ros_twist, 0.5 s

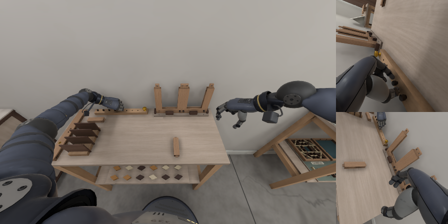R 480 -171 232, 0 0 -100, 54 84 0, 56, tips 15 11 125, 23 82 126, 6 82 125, -10 40 66, -22 39 59. L 608 468 39, 50 -1 -87, 4 100 1, 10, tips 15 -29 124, 15 -65 125, 6 -44 74, -10 -40 66, -21 -39 60. Base. Head 12 47. Camera 128 16 618, 67 14 -73, 21 -98 0

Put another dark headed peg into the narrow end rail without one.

right_twist: {linear: {x: 0.000, y: 0.000, z: 0.000}, angular: {x: 0.00, y: 0.00, z: 0.00}}
right_gripper: {position: 0.056}
right_thumb: {thumb_x: 0.000, thumb_y: 0.000, thumb_z: 0.000}
right_index: {index_x: 0.000, index_y: 0.000, index_z: 0.000}
right_middle: {middle_x: 0.000, middle_y: 0.000, middle_z: 0.000}
right_ring: {ring_x: 0.000, ring_y: 0.000, ring_z: 0.000}
right_little: {little_x: 0.000, little_y: 0.000, little_z: 0.000}
left_twist: {linear: {x: 0.000, y: 0.000, z: 0.000}, angular: {x: 0.00, y: 0.00, z: 0.00}}
left_gripper: {position: 0.000}
left_thumb: {thumb_x: -0.001, thumb_y: -0.016, thumb_z: 0.000}
left_index: {index_x: 0.001, index_y: 0.014, index_z: 0.000}
left_middle: {middle_x: 0.000, middle_y: 0.000, middle_z: 0.000}
left_ring: {ring_x: 0.000, ring_y: 0.000, ring_z: 0.000}
left_little: {little_x: 0.000, little_y: 0.000, little_z: 0.000}
cmd_vel: {linear: {x: 0.000, y: 0.000}, angular: {z: 0.000}}
head: {pan: 0.00, tilt: 0.00}
